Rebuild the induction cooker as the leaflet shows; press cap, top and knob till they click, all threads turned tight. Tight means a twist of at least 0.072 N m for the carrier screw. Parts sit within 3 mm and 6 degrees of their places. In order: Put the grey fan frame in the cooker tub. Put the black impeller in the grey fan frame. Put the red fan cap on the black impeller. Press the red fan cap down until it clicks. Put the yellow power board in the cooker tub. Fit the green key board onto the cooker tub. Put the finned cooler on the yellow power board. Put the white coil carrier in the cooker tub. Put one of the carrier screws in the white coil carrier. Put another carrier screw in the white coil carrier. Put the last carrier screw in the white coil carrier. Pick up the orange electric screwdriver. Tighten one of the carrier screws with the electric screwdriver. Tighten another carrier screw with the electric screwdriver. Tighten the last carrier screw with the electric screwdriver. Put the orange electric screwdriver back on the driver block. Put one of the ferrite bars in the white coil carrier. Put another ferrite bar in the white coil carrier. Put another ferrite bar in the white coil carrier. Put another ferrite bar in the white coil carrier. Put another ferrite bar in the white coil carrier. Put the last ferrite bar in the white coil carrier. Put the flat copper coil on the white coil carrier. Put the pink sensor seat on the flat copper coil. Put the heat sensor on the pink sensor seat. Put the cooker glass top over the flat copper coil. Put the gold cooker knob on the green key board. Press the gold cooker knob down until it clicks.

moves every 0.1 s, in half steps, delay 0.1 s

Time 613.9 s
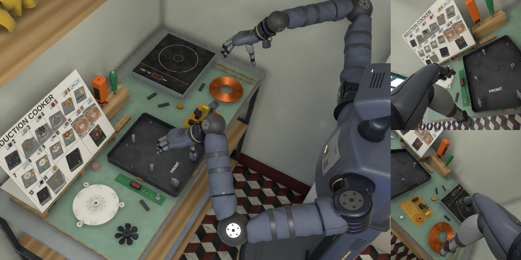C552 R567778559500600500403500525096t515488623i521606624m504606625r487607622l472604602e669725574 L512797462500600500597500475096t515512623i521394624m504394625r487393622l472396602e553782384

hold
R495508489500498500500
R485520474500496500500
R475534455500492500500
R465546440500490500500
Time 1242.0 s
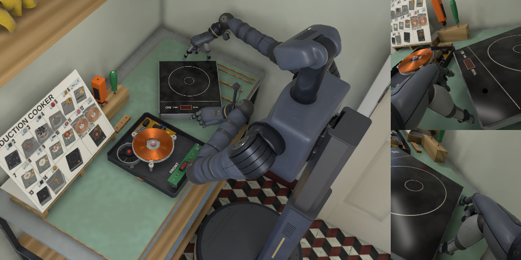C552 R532841624489597477402486489068t520491623i516605624m506543574r490540566l478539560e613790583 L540843535483592536598514511070t520511623i515396624m506456574r490460566l479461559e531818454

Lt497501500
Rt497498501
Rt497497500
hold
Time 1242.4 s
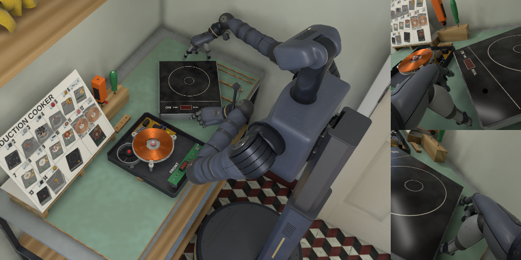C552 R532841624489597477402486489068t518491623i516605624m506543574r490540566l478539560e614790583 L540843535483592536598514511071t515513623i515396624m506456574r490460566l479461559e531818454

Rt499499500
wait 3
R500500500
hold
hold
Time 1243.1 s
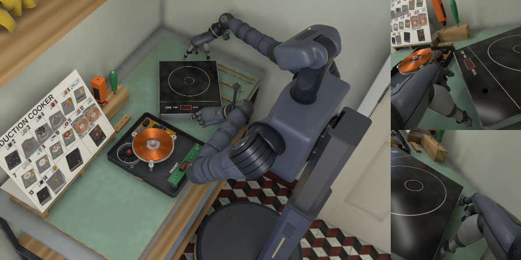C552 R532841624489597477402486489071t515488623i516605624m506543574r490540566l478539560e614790583 L540843535483592535598514511071t515513623i515396624m506456574r490460566l479461559e531818454

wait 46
R500482500 L500482500
R500464500 L500464500e516506502
R502454500 L500454500e539518494
R506458497498504498500 L496458500500502500500e546522489
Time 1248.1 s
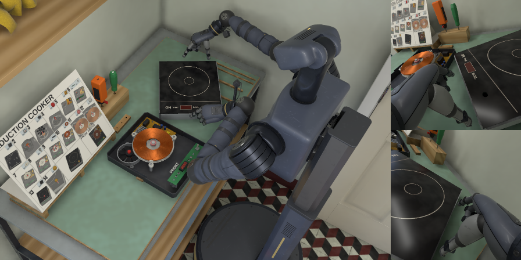C552 R532836624489597478402486489071t515488623i516605624m506543574r490540566l478539560e615790584 L540839535484592535599514510071t515512623i515396624m506456574r490460566l479461559e532818454

R521474488496516496500 L476474501498516496500e507512477
R541496481493530493500 L453494503497530492500e460500461
R553506474489538491500 L435504503497538490500e432490448
R560506473487542488500 L429504504497544488500e424482443
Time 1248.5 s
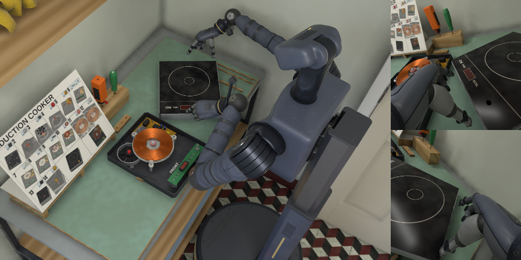C552 R538832621489596476401490505071t515488623i516605624m506543574r490540566l478539560e625791584 L534835536493593536599509496071t515513623i515396624m506456574r490460566l479461559e534821449

R562508471487546488500 L429504504498546486500e424476441
R562508469487546488500 L429504506498546486500e426470445
R559508463489546491500 L430504510499548488500
R551506456493548493500 L431504518499548492500
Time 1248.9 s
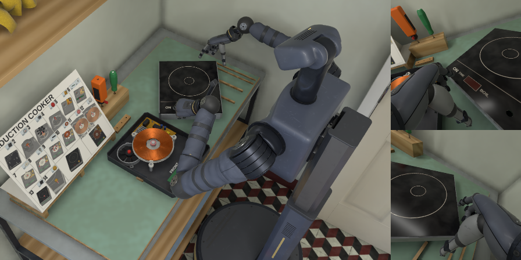C552 R551834615488595472407500537071t515488623i516605624m506543574r490540566l478539560e646792582 L519836537513594532593499463071t515512623i515396624m506456574r490460566l479461559e518816438

R543502445496548496500 L434502527500548496500
R536500434498548498500 L438502535502548498500
R532500429500548500500 L437502537502548498500
R531500427500548502500 L439502539502548498500
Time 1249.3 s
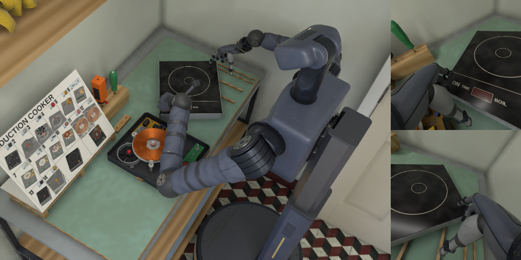C552 R559834604482595475423503564071t515488623i516605624m506543574r490540566l478539560e664787579 L508836542525593526577497436071t515512623i515396624m506456574r490460566l479461559e507808434

R522500428500548500500 L445504544504548500500
R512502429500548500500 L452506549504548500500
R502504432502550500500 L459506556502548500500
R494506431502550498500 L463506558502548500500
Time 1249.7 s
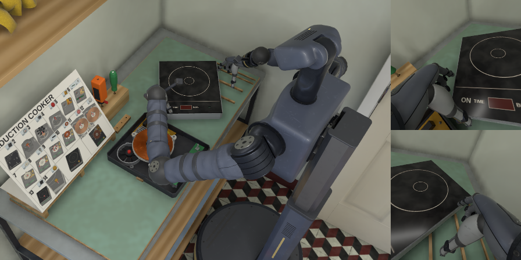C552 R564834587473595485454501589071t515488623i516605624m506543574r490540566l478539560e670792571 L495837552534593515546498411071t515512623i515396624m506456574r490460566l479461559e500798441

R490506434500546498500e445582451 L469506557502544500500
R489506436500542500500e441572453 L472506553502542500500
R492506445500536500500 L479504544504536500500
R493504459500528498500 L486504533504526502500
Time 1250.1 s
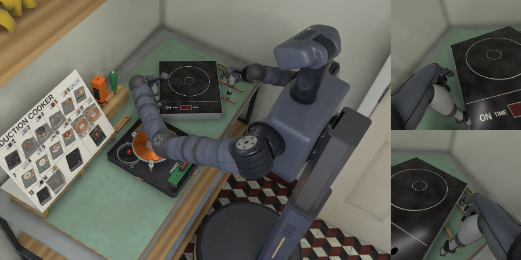C552 R562835574469595495485500599071t515488623i516605624m506543574r490540566l478539560e661809560 L489838563538592505515499401071t515512623i515396624m506456574r490460566l479461559e501789461

R495502475500516498500 L490502517502516502500
L495500505
hold
R500500498 L500502500
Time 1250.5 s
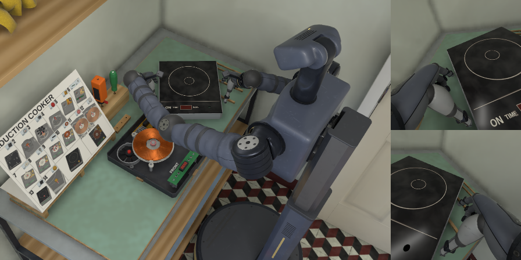C552 R562836570469595499495500600071t515488623i516605624m506543574r490540566l478539560e654816555 L488838566538592502505500400071t515512623i515396624m506456574r490460566l479461559e506782473

hold
hold
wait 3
R500502500
hold
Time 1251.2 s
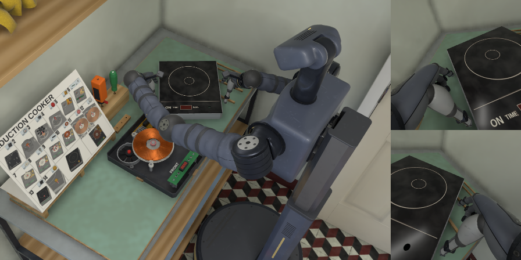C552 R562836570469595499495500600071t515488623i516605624m506543574r490540566l478539560e654816555 L488838566538593502505500400071t515512623i515396624m506456574r490460566l479461559e506782473

hold
R500500500
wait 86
R500516502 L502512498
R502534504 L504526498498498500500
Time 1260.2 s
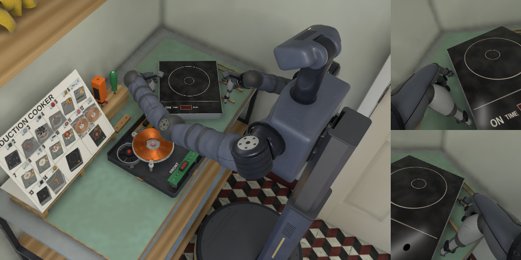C552 R562836570469595499495500600071t515488623i516605624m506543574r490540566l478539560e654816555 L488839566538593502505500400071t515512623i515396624m506456574r490460566l479461559e506782473

R500544502 L504536500e511496513
R498542500 L504536502e512490520
R490528499500498500500 L504530500e512494516
R482510498 L508522499e509502507
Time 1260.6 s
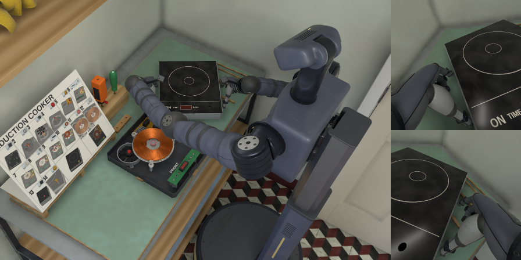C552 R561845570470595498495500600071t515488623i516605624m506543574r490540566l478539560e657816552 L488846566538593502506499400071t515512623i515396624m506456574r490460566l479461559e508782476

R478502499 L512510501e499508494
R476500497t501500500i501501500 L516506502i500498499e492510483
R480500498t504500500 L520504502i501498499e490510479
Rt507500501i506500501 L524504503t505499501
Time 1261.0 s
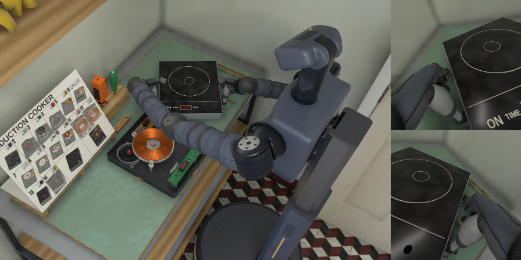C552 R559845570470595499495500600071t509488622i510606623m506543574r490540566l478539560e653818552 L490847566537593502506500400072t510513622i512396624m506456574r490460566l479461559e508783475

Rt509500501 L524506503t507499501i504497500
Rt511500501i508500501 Lt510499501i506497499
Rt512500501i509500501 Lt512499501i507497500
R486502498t514500501i510500501 Lt514500501i508498500
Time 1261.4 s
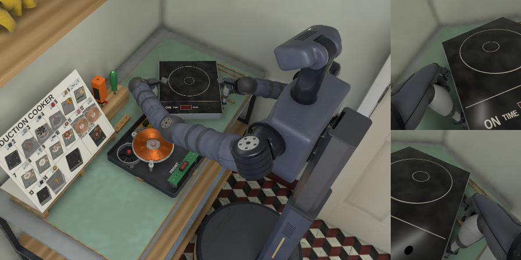C552 R559845570470596499496500600071t509488622i510606623m506543574r490540566l478539560e653818552 L491847566537593502507499400071t507512622i510394623m506456574r490460566l479461559e507783473

Rt514500501 Lt515500501i509499501
Rt515500501i511500501 Lt517500501i510499501
Rt516501501i512500502 Lt517500501i510499501
Rt517501501i513499502 Lt518500501i510499501
Rt518501501i513499501 Lt519500501i510500501
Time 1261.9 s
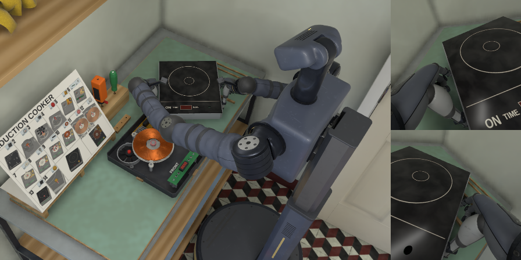C552 R559846570471596499495500600072t510487622i511606623m506543574r490540566l478539560e653818552 L490847566536593502507499400072t509512623i512394623m506456574r490460566l479461559e507783473

Rt518501501i513499501 Lt519501500i510500501
R482496498t519501500i514498501 L523498507t520501500
R482482498i513497502 L524484505t520501500
R480462500t520501500i513495502 L523466507502502496500t521501500i510501501
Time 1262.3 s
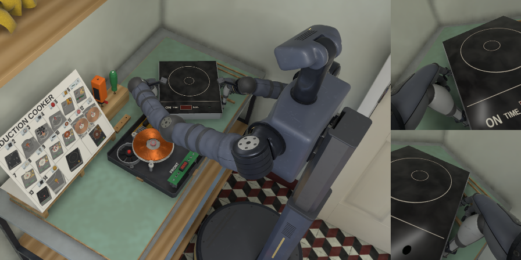C552 R559846571471596499496500600072t512487623i514606623m506543574r490540566l478539560e653818552 L490847566536593501507499400071t511511623i514394623m506456574r490460566l479461559e506783473

R476442499501496506500i511494503 L523442509502502498500
R476432499501494508500t519503501i511493503e471494521 L523428507502502500500
R476428501501494510500t520504501i511492503e469492525 L523422507504500500500i511499500
R472432499501492510500i511492503 L522426501504498498500t521498500i511498500
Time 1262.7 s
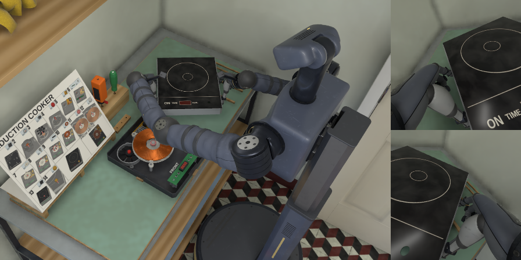C552 R558837571471596498494501600072t514486622i515603624m506543574r490540566l478539560e650817555 L488838565534594501508498400072t513513622i514396624m506456574r490460566l479461559e501781468

R469440488501488508500t520505501i511492502 L516436480502494498500
R465454474501482508500i510491502 L515450453502488498500t522497500e453490422
R462470459501476508500t520506501 L519470428502484496500i511498500e452498398
R461484451501474506500i510491503 L520486414505480495500t523497500e461506387
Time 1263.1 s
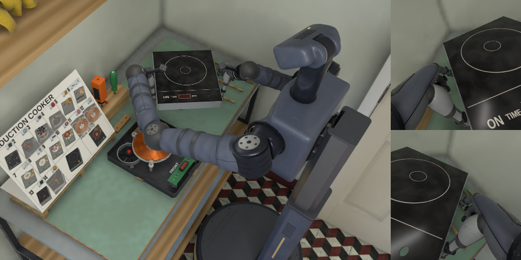C552 R555827570469595495488501599072t514485622i516602624m506543574r490540566l478539560e646816558 L485827560532595503515498401073t513513622i515396624m506456574r490460566l479461559e493777457

R460490449501474506500t519507502i510490503 L522494412505478495500t524497500
R460492449499474506500t518508502i510489503 L522494414505478495500i511497499
R460492449499472506500t518508502 L524494416502480496500t522496501
R458490447499472506500t518508502 L524494416502480496500t522495501i511498500
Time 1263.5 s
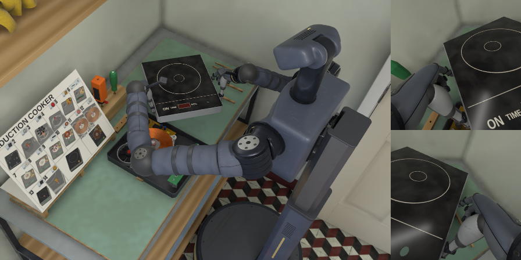C552 R550826562470595491472501596071t514486622i516602625m506543574r490540566l478539560e643816558 L483826540531595509532499405073t513514622i515396624m506456574r490460566l479461559e486777433

R458490445499472506500 L526494416504478496500t521495501i511500501
R456492445499470506500t518509502e470504502 L528494417505478495500i511503502
R456492443497470506500e467502504 L528492417505478495500t522496501i510504502
R456492443497470506500i510489503 L530492419504476496500i511506502
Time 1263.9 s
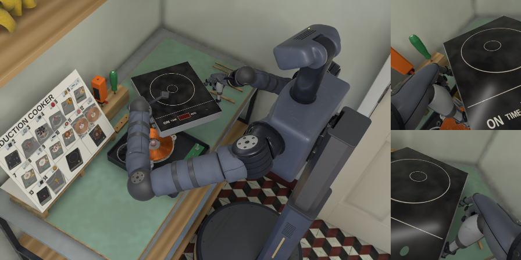C552 R544826553472595486455500589071t514486622i515602625m506543574r490540566l478539560e639817558 L482826520529595514548498412072t513513623i515395623m506456574r490460566l479461559e486776411

R455492440497470506500t517510503 L531492421506476499500t522495501i510507502
R455490438499470506500 L531492423506478497500t523493502i511507503
R455490434499472506500t518510503 L527492425504480496500i510508503
R454490430497474508500t519510503 L525492426504482496500t523492502i510509503
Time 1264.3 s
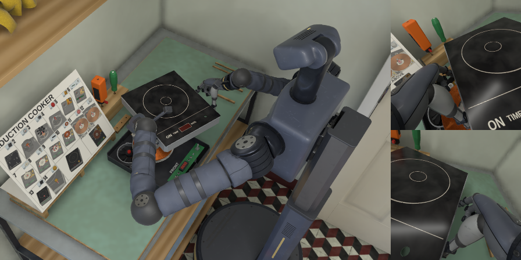C552 R539826545475595481441501581071t513487622i515602625m506543574r490540566l478539560e633817559 L483826502525595519562499422073t513515622i515397624m506456574r490460566l479461559e491773391

R452492424497476506500t519510503 L521492426506486497500t523491502i510509503
R453492416497478506500t519510503i509490503 L517492425506488497500t522491502i510509503
R454490410497480506500e441510471 L511492427506490499500t522490502i510510503
R455490406497484506500t520510503e439510467 L508492428504490498500
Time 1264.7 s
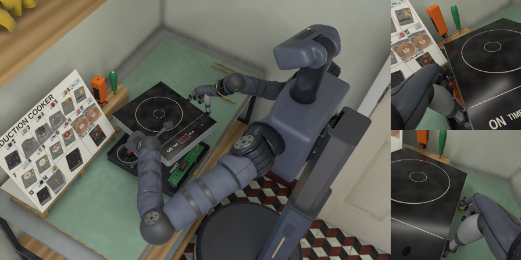C552 R530826532479595476429502570069t512488623i515601625m506543574r490540566l478539560e623819555 L482826480522595523574499432073t515515622i515399625m506456574r490460566l479461559e499764374

R455490406499484508500t521509503 L508492428504492496500t522489502
R455492406497484508500 L506492430506492497500t522488502
R457492404497484506500 L506492432506492497500t522487502
R457490404497486506500 L506492432506492499500t521487503
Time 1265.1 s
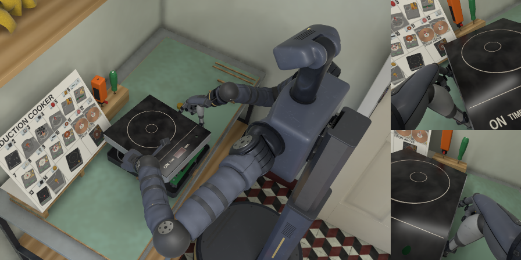C552 R523826517481595475423501563069t512488623i515601625m506543574r490540566l478539560e613821548 L479826461520595524579499439073t516515622i515399625m506456574r490460566l479461559e509751361

R457490404497486506500t523509502 L506492432506492499500t521486503
R458490409497486506500e446496460 L505492440506492499500e541454477
R465490421497488506500 L507492457506494499500t521487503
R475490441495490505500t524510502 L509490479
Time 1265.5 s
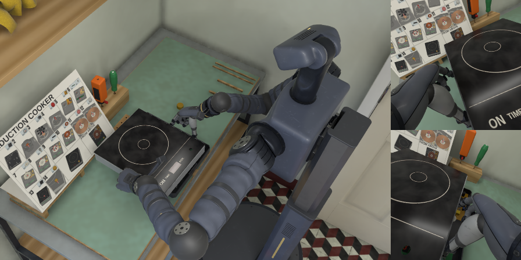C552 R515826502483595474418501557069t513488623i515601625m506543574r490540566l478539560e602821540 L477826442518595526584499446071t515514623i515399625m506456574r490460566l479461559e519739355

R485490460 L514492504506500499500t522486503
Rt524510501 L516492520t521486503
Rt524510501 Lt520487503
Rt524510501
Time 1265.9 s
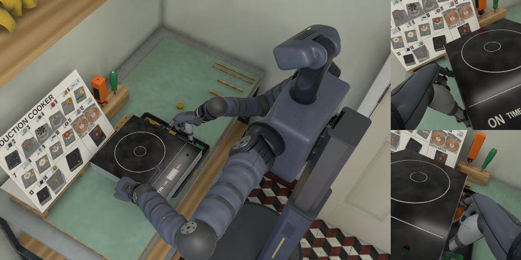C552 R513826497484595473416502555069t514488623i515601625m506543574r490540566l478539560e599820538 L476826436518595526585498448070t515512623i515399625m506456574r490460566l479461559e521735353

Rt524510501 Lt521488502
R495488477497498506500
Rt524511501
Rt524511501 Lt521489502
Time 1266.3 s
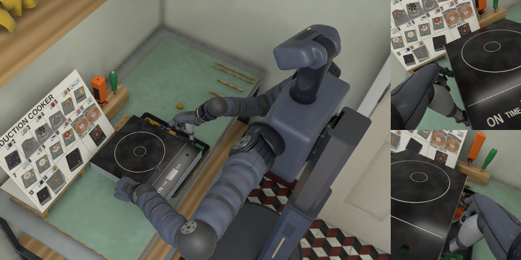C552 R513826496484595473416501554069t515487623i515600625m506543574r490540566l478539560e599820538 L476826436518595526585498448069t514511623i515399625m506456574r490460566l479461559e521735353

hold
Rt523511502i509492502 Lt522489502
Rt522512502
hold
Rt521512502 Lt523490501
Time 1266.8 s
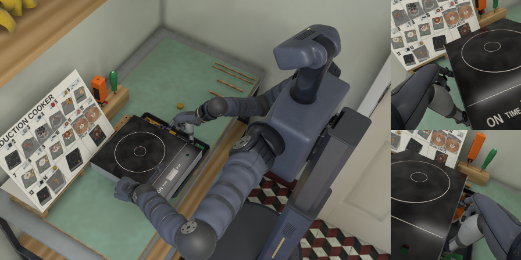C552 R513826496484595473416501554069t515488623i515600625m506543574r490540566l478539560e599820538 L476826436518595526585498448069t513511623i515399625m506456574r490460566l479461559e521735353

Rt521511502
Rt520511502
Ri509491502 Lt523490501
hold
Rt521510502
Lt524490501
Rt521509502
Lt525489501
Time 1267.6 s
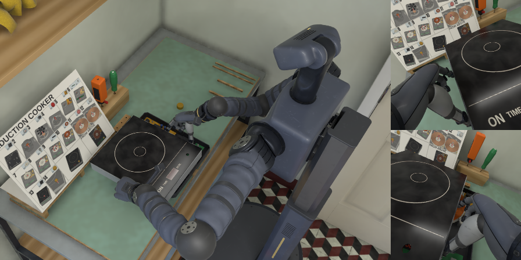C552 R513826497484595473416501555067t513489623i515600625m506543574r490540566l478539560e599820538 L476826436518595526585498448069t515512623i515400625m506456574r490460566l479461559e521735353

Lt524489501
Li510508502
Rt523508501 Lt523489502
Lt522489502
Lt520489502
Rt524508501
Rt523508501 Lt520489502
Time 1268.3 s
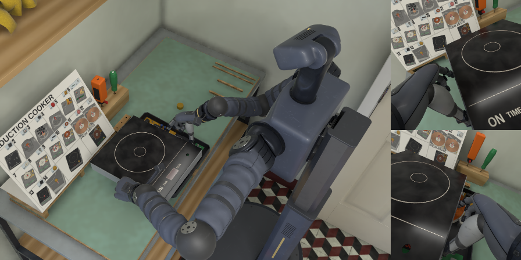C552 R513826497484595473416501555068t513488623i515599625m506543574r490540566l478539560e599820538 L476826436518595526585498448069t515512623i515400625m506456574r490460566l479461559e521735353

Rt523507501
Rt523506500 Li510509502
hold
Rt522505500
Rt522505500i509493502
Rt521504499
hold
Rt520504500
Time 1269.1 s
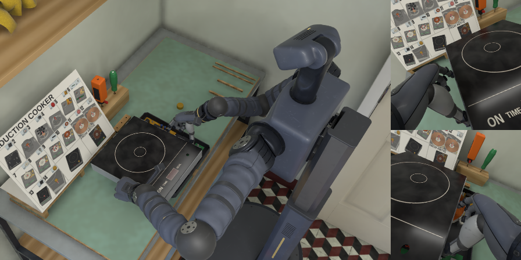C552 R513826497484595473416501555069t514486622i515597626m506543574r490540566l478539560e599820538 L476826436518595526585498448068t514512623i515401625m506456574r490460566l479461559e521735353

Rt517505501 Lt522489502
Rt514505501i509494502
Rt516505501
Rt512505501
Rt514504501
Rt511504501
Lt521490502
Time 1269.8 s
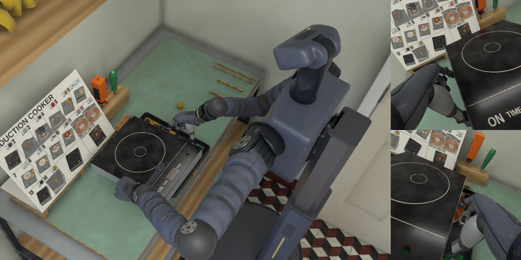C552 R513826497484595473417501555068t512487622i515598626m506543574r490540566l478539560e599820537 L476826436518595526585498448068t515512623i516401625m506456574r490460566l479461559e521735353

Rt509505501
Ri511494502
Rt507505501
Rt509503501
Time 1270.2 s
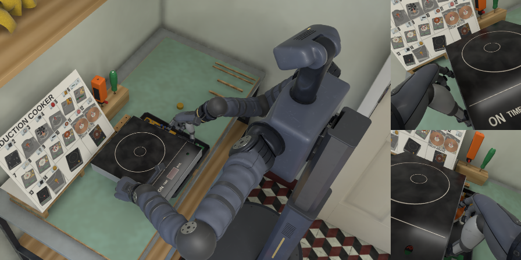C552 R513826496484595473417501556067t509489622i514599625m506543574r490540566l478539560e599820537 L476826436518595526585498448069t516513623i516402625m506456574r490460566l479461559e521735353

Ri512492502 Lt519490502
hold
Lt518490502i509507503
Ri512491503 Li508507502
Ri512490503 Lt516490502
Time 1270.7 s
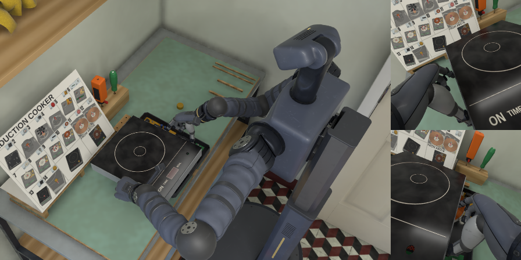C552 R513826496484595473417502556066t507490622i514601625m506543574r490540566l478539560e598820537 L476826436517595526585499448068t517512623i516402626m506456574r490460566l479461559e522735353

Li508506501
Ri513490503 Lt515489502i508502501
Li509500500
Lt515488503i509498500
Lt515489502i509497499
